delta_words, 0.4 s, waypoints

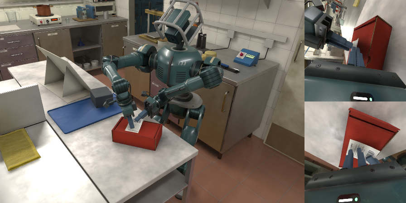R -78 654 914, 22 98 1, -25 5 97, 14. L -52 659 965, -66 33 -68, 9 93 36, 0. Base. Camera 751, 2 50 87, 100 -3 0

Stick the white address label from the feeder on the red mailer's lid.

R left 1 down 22 away 1 tipaway 0 L left 1 down 3 near 1 close 1 B500500500
